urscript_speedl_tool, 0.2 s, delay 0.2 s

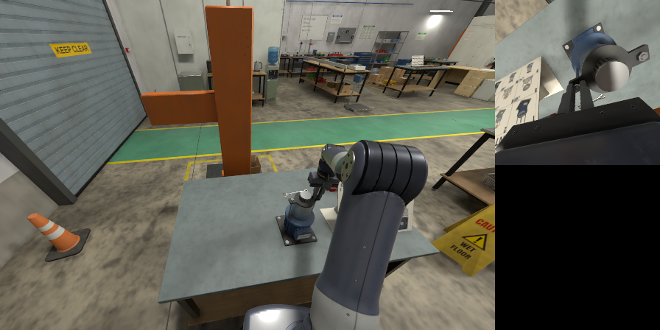R 314 563 503, 0 100 1, -100 0 4, 12. Base. Camera 1580, 0 61 79, 100 0 0

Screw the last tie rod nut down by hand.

speedl(in_tool([0.001, 0.001, 0.001, -0.01, 0.01, 2.11]), a=5)
rq_move(255)
set_base([0.000, 0.000, 0.00])
